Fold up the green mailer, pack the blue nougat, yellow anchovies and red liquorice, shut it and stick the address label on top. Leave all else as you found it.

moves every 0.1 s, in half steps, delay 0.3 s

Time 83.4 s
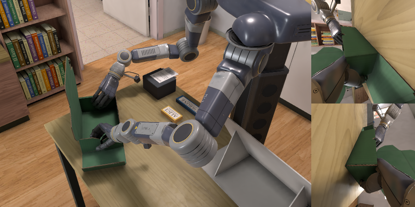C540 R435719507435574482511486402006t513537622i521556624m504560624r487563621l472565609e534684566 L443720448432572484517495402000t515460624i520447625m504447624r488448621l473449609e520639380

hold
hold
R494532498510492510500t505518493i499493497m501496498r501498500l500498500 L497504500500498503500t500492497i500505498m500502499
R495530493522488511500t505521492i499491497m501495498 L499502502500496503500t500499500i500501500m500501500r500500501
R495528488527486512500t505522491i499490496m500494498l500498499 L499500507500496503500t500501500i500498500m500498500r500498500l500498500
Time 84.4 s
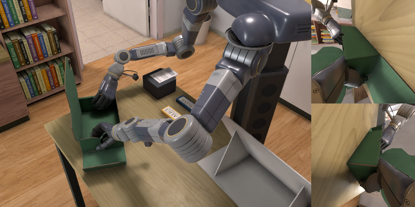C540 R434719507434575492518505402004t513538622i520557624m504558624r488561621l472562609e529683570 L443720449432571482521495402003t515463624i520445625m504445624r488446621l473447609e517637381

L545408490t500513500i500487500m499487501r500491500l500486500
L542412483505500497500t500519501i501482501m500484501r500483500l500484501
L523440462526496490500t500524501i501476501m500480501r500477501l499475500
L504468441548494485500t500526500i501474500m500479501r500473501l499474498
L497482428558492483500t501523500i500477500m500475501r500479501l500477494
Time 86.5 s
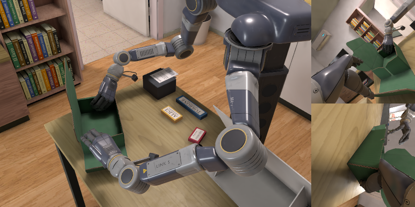C540 R433719506432573493519508402004t513538623i520557624m504557624r488560620l472561608e528682569 L451692420452575545539565435096t515509624i521397625m504397626r488396622l472398603e546630366

hold
R503524500t505519492i500491497m501497499 L509524508500494500500
R503526500t505517493i500492497m501498499r500500501 L516550516503488500500
R503528500t505516494i500493498r500501501 L508566528
Rt505515495i500494498 L495572537502496501500
R501526498t505514495m500498499r500499500 L488570549
Rr500499500 L488556549502500501500
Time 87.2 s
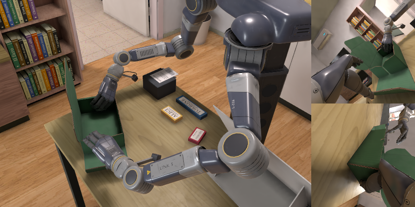C540 R433719506432573493518508402004t512538622i520557624m504558624r488560620l472561608e528683569 L453697421450575544542565437096t515509624i521397625m504397626r488396622l472398603e549635367

Rt505513496m500499500 L491510539503500503500
Ri500495498r500499500l500501501 L493464528503500503500
L493442528503502500500
L490442534501504498500
Rl500499500 L490446541501506498500t502495502
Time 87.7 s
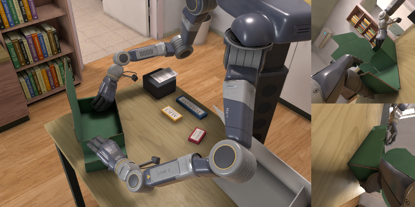C540 R434720506433574494518508402005t512537623i520557624m504558624r488560621l472561608e528682569 L451711432448573545542567439096t514511623i521397625m504397626r488396622l472398603e546649373

L489452545503508500500t503493503
L486460551503508500500t503492503
Rl500499500 L487468554503508497500t503492503
L491480536t502493502
Rl500499500 L494494516t503493502
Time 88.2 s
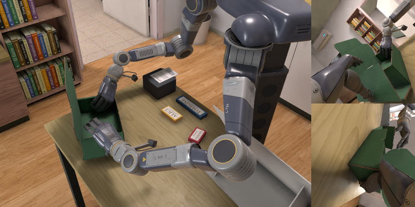C540 R434720506433574494518508402005t512537623i521557624m504558624r488559621l472562609e527682569 L449697440450573547540568438096t514514622i521397625m504397626r488396622l472398603e543641370

Rl500499500 L499500504502500501500
Rt504513496l500499500 Lt502496501
Rl500499500 Lt501498501
Rl500499500 L502508488502498501500t501499500
L509518461502494504500t501500500
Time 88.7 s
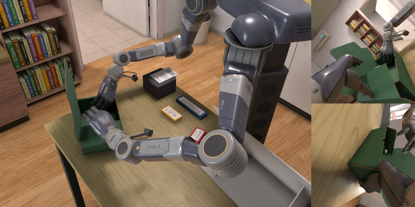C540 R434720506433574494518509402005t512537623i521557624m504558624r488559621l472561609e527682569 L447692447453573550539568437095t516507625i521397625m504397626r488396622l472398603e538639370

Rl500499500 L516532443502490504500
L516540440502490504500t501500500
Rl500499500 L512550451500494503500t500501500
L508564465499496502500
Rl500499500 L501558493t499502500
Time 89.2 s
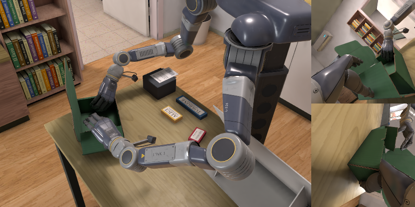C540 R434720506433574494518509402005t512536623i521557624m504558624r488559621l473559609e527682569 L449696440450572548540569439095t516507624i521397625m504397626r488396622l472398603e544641370

L492536525498502499500
Rl500499500 L489504538504510498500
L494472529513516503500
L495452525517520504500
L492448532519524502500
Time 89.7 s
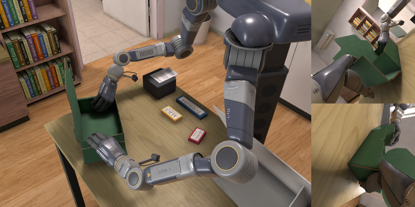C540 R434720506433574494518509402005t512536623i521557624m504558624r488559621l473558609e527682569 L450709434447571547540570440096t516508624i521397625m504397626r488396622l472398603e546650373

L490452541517526501500
L489462545516526500500t499499500
L489476545510516500500
L488490542503498505500
L493498531502488507500t500496501
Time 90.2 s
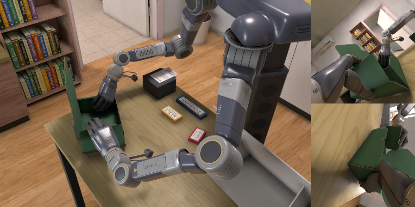C540 R433720506433574494519508402005t512537623i521557624m504558624r488559621l473557609e527682569 L449698443457562566527579445096t515511623i521397625m504397626r488396622l472398603e536647375

L496500515
Lt500496501
Lt500496501
L499500502t500495501
Lt500495502i500507501m500507500r500508500l500505503
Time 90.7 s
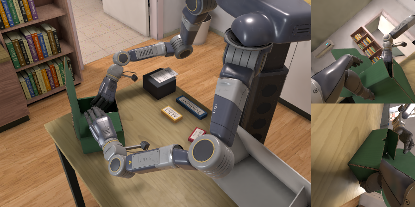C540 R434720506433574494519508402005t512537623i521557624m504558624r488559621l473557609e527682569 L447695452457557570524582448096t515511623i521397625m504397626r488396622l472398603e533650378

L499502502497500500500i500511500m500511499r500512500l500508504
Li500511500m500511500r500512500l501508504
L499502502498500499500t499498501i500509499m500512500r500512500l501509503
L499502502498500499500t499500500i500511500m500512500r500512500l500511502
L500502503498500499500i500511500m500512500r500512500l500512501
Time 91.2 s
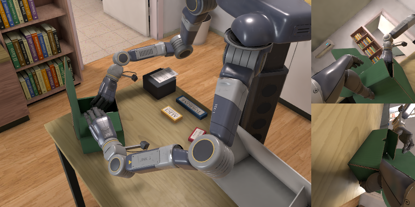C540 R433720506433574493519508402005t512537623i521557624m504558624r488559621l473557609e527682569 L447695452457558569524581447092t516510624i521404626m504403625r488404622l472402606e533649377

L500502503498500499500i500512500m500512500r500512500l500513500
L499504502497500500500t501500500i500512500m500512500r500512500l500512500
L499504502496500499500t501500500i500512500m500512500r500512500l500513500
Lt500501500i500512500m500512500r500512500l500512500
L499502504495502496500t500494502i500500499m500499500r500503500l500503500
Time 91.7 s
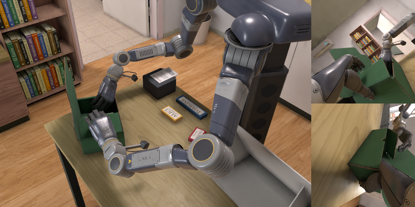C540 R434720506433574494518508402005t512537623i521557624m504558624r488559621l473557609e527682569 L447695452457559568525580446075t515511623i521421626m504421625r488422622l473420609e533649377

L496504507489504494500t500488503i500499499m500497499
L497506510482506490500t500488503
L495506512476508488500t500490502i500501500m500500499r499500500l500501500
L497506513473510486500m500501500l500501500e454436499
L497510513473510486500r500501500e448434506
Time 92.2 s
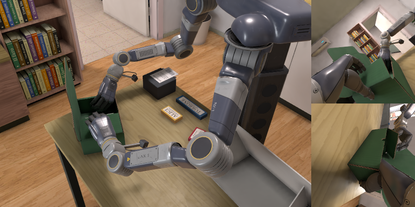C540 R434720506433574494518509402005t512537623i521557624m504558624r488559621l473557609e527682569 L446696452460564565526576441062t515509624i521432625m504431625r488434622l473432609e531646376

L496510515472510487500
L496510515470508486500
L497510513469506485500
L497512513466506485500t500496500
L498516512469506487500i500501500
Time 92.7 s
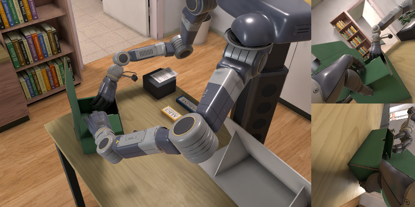C540 R434720506433574494518509402005t512537623i521557624m504558624r488559621l473557609e527682569 L446699454474583550529556422056t515502626i521433625m504431625r488435622l473432609e519629377

L501522508472504490500t500496500l500501500
L503528503477504497500i500501500m500501500r500501500
L506534499482504503500t500496501i500502500m500502500l500502500
L508536494484500510500t500495501i500503500r500502500
L509534486486500517500t500498500i500501500
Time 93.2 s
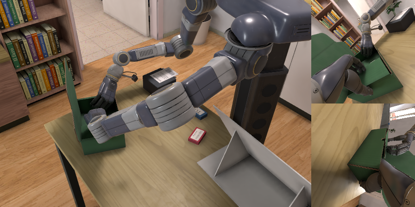C540 R434720506433574494518509402005t512537623i521557624m504558624r488559621l473557609e527682569 L446704455488596525530527409053t515500625i521433625m504431625r488435622l473432609e506613386

L509530479489500522500
L511526478491500526500
L508518481493498521500t500499500i500502500m500501500r500501500l500501500
Lt500499500
L498502496499500502500t500498500i500504499r500502499
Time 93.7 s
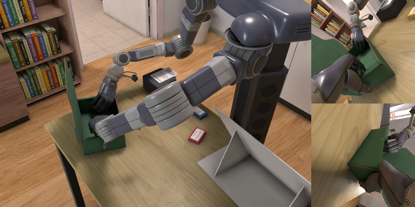C540 R434720506433574494518509402005t512537623i521557624m504558624r488559621l473557609e527682569 L448712452477597511526517405048t515496626i521433625m504433625r488437622l473434609e507615385

Lt500497500i500505499m500502500
Lt500496500i500506499l500501500
R500500500500500500500 L500500500500500500500t500495500i500507499m500503500
Lt500494500i500508498m500504499l500502500
Rt504513496i500493498m500497499l500499500 Lt500493499i500509498m500505499l499503500
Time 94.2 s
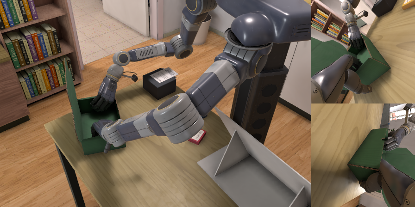C540 R434720506433574494518509402005t512537623i521557624m504558624r488559621l473557609e527682569 L449715450468594509525517405046t515494626i521433625m504433625r488437622l473435609e512620381

Lt501485498i499514498m500511499r500501500l499506500
Lt501485497i499518497m500513499l500512500
Lt501486497i499518496m501513498l500511500
R500510503499498504500 L499500494t500488497i499518496m501513497r500501500l501508500
R500522503496496507500 L500500490t500491498i499515496m501510497
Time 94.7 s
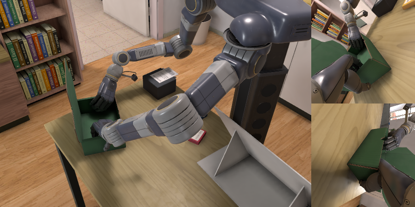C540 R433720506434575495518509402005t513538623i521558624m504559624r488559621l473557609e527682569 L449715450468594509525517405030t515483625i521438625m504438625r488438621l472439609e512620381

R502526504 L500500487t500495499i499511497m500508497l501501500
R502526504 Lt500499500i499508498m500506498l500501499
R499526504501496506500 Lt500502501
Lt500503500i500508497r500499500
Lt500504500i500507498
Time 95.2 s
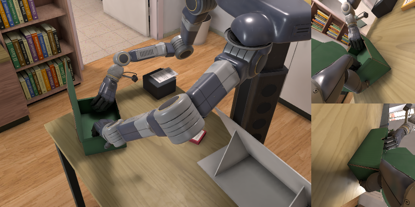C540 R434720505433574493518508402005t513538623i521558624m504559624r488559621l473557609e528682569 L450714450468594510524518405017t516477624i521445627m504445627r488439621l472449610e512620381

L493504489497496510500t500498500i499509497
L494510485494492523500t500491498i498512495m501508496r500501500
L492512481492490532500t500487498i498513495m501508496r500501500
L489514478489490535500l501501500
L486514476489488535500r500501500
